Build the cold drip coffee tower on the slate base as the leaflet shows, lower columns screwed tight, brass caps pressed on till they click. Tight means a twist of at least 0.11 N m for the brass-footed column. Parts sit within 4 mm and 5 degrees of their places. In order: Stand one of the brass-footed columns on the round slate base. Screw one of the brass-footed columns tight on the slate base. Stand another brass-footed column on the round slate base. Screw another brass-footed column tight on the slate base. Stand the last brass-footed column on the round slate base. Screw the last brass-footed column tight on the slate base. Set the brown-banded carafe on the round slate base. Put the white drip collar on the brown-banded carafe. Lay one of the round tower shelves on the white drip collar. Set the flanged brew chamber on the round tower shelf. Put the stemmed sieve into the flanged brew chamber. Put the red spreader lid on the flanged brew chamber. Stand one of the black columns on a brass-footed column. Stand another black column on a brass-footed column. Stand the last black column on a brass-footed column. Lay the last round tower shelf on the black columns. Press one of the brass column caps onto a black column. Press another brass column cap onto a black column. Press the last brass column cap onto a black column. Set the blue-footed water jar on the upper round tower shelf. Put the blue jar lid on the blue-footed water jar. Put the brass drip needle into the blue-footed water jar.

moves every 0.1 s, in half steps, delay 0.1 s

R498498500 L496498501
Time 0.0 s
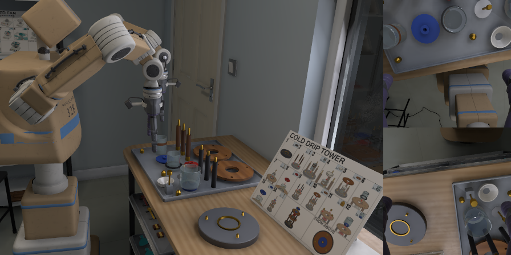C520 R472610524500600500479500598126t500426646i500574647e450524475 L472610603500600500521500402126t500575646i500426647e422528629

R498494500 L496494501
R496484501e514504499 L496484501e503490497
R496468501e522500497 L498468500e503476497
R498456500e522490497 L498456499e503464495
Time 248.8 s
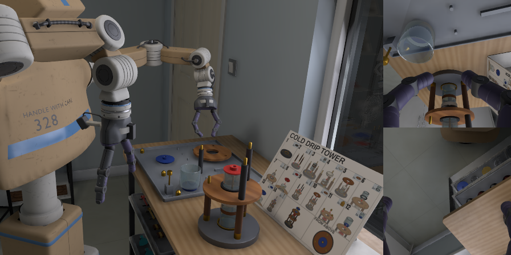C520 R464594420500600500528500596126t500426646i500574647e425519384 L520622579508590458598500520033t500525646i500476646e461550610

L480538581502510500500
L487544548502506500500
L490538521
L495518505502502500500
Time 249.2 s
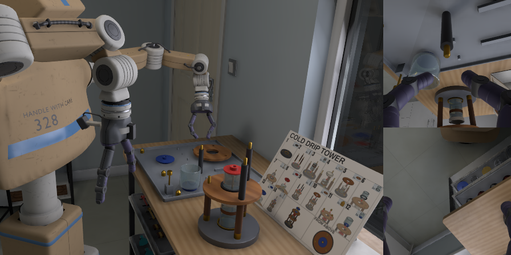C520 R464594420500600500528500596126t500426646i500574647e425519384 L517631593505590457599501514033t500525646i500476646e461552611

hold
hold
hold
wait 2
L497496495
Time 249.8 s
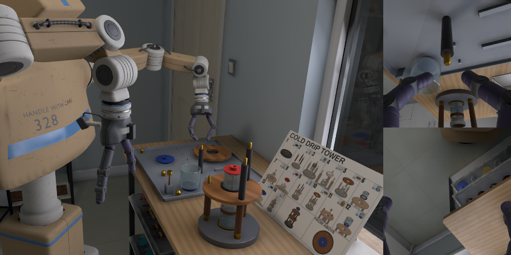C520 R464594420500600500528500596126t500426646i500574647e425519384 L517632594505591458599500513033t500525646i500476646e461553610

L498496492
hold
hold
hold
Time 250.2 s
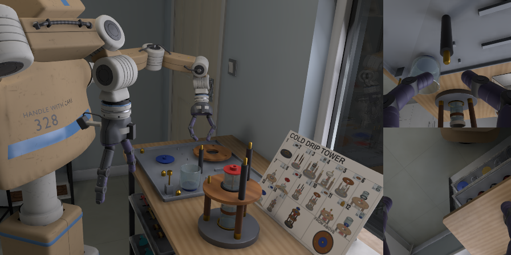C520 R464594420500600500528500596126t500426646i500574647e425519384 L517632593505591458599500513033t500525646i500476646e461553610

L496518499
L495540497
L497556497
L498556499
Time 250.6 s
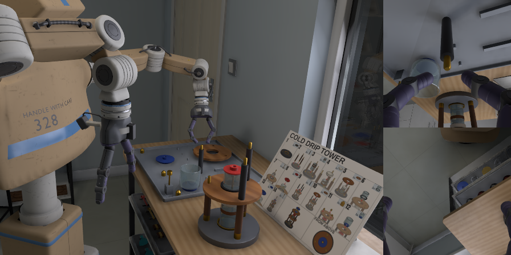C520 R464594420500600500528500596126t500426646i500574647e425519384 L517636593505591458599501513033t500525646i500476646e462555610

L498552500
L496542499t500495500i500505500
L496524499
L496508499t500495500
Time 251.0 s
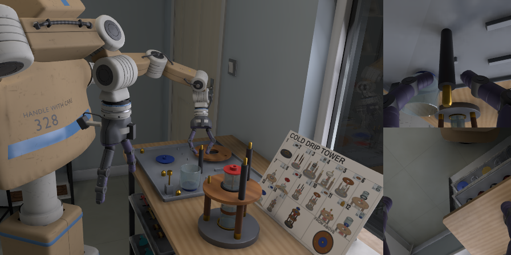C520 R465594420500600500528500596126t500426646i500574647e425519384 L517648593505590458599501513031t500524646i500477646e464560608

Lt500495500i500505500
Lt500495500i500505500
Lt500495500i500505500
Lt500497500i500502500
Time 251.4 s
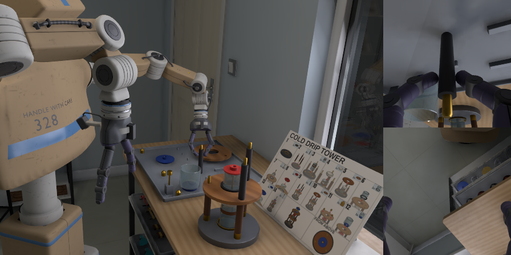C520 R464594420500600500528500596126t500426646i500574647e425519384 L517650593505591458599500513018t500517646i500483647e463561609

L498490499t500490496i500514494
L497468497t500481490i500529485
L498442490t500474485i500538476
L497422470i500537477e492460508
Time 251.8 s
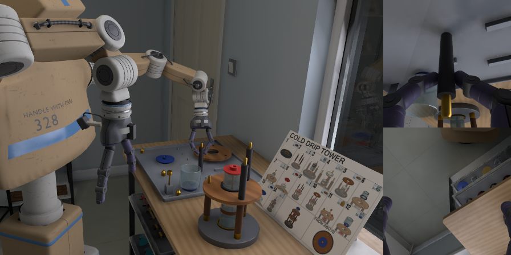C520 R465594420500600500528500596126t500426646i500574647e425519384 L517646593506591458599500514013t500514645i500484646e463560609

L497416445500504500500i500538477
L497422418500506500500
L498438404500506500500
L500448395500506500500
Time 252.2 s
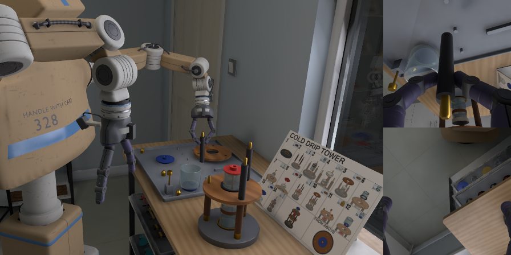C520 R464594420500600500528500596126t500426646i500574647e425519384 L518631581505591458599500511013t500514645i500484646e460553611

L500450395500506502500
L500452393499506502500
L499452391498506500500
L500454393498506500500
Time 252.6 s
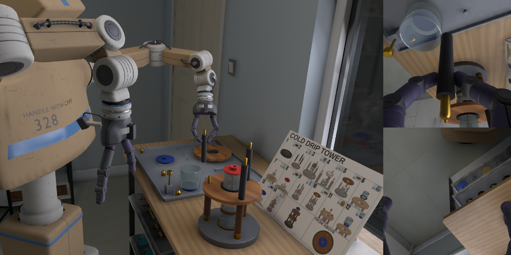C520 R465594420500600500528500596126t500426646i500574647e426519384 L518621560503591458600500507013t500514645i500484646e464549607

L499452391500506500500
L500454393500506500500e539474446
L502454393498506499500e537472440
L499456391498506500500e537472432
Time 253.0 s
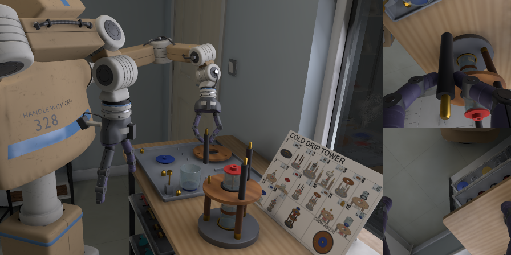C520 R465594420500600500528500596126t500426646i500574647e426519384 L519612538501591459600500503013t500514645i500484646e471545598

L499456391498506500500
L500456393500506500500
L500456395500506498500
L499460400
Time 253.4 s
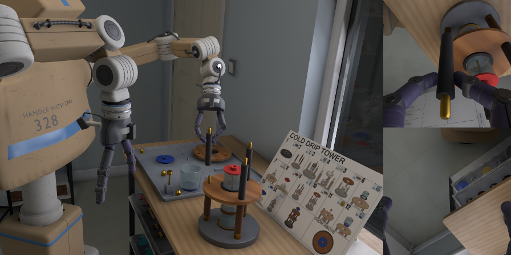C520 R465594420500600500528500596126t500426646i500574647e426519384 L520604516499591458600500499013t500514645i500484646e478539584

L498470414498504500500
L498496439
L498516466500502498500
L497518488
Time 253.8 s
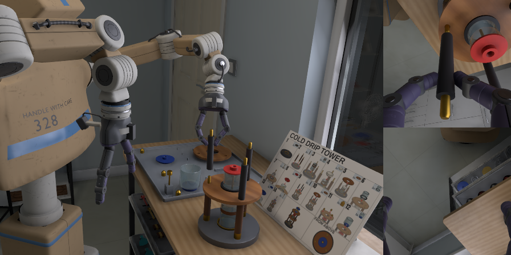C520 R464594420500600500528500596126t500426646i500574647e426519384 L520602499498591458600500496013t500513645i500484646e482537568

L498506499
hold
hold
hold
